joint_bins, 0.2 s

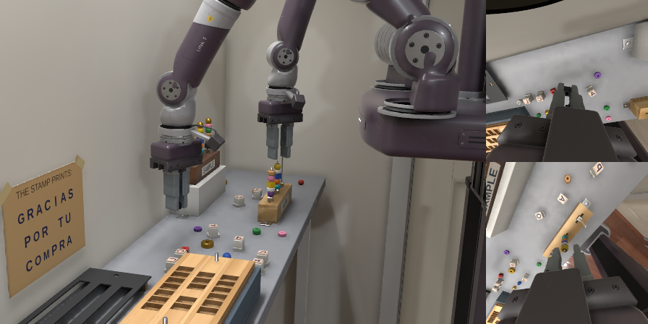R joints -19 6 51 106 1 17 66, 328 -94 139, 0 0 -100, -73 -68 0, 26. L joints -2 42 31 77 1 29 -27, 496 173 86, 1 -1 -100, -48 -88 0, 13. Torso joints 773. Base. Camera 182 1201 424, 17 -96 -23, -98 -18 2

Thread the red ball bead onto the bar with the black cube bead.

149 116 128 140 128 128 107 71 112 106 130 145 127 131 139 26 128 128 128 128
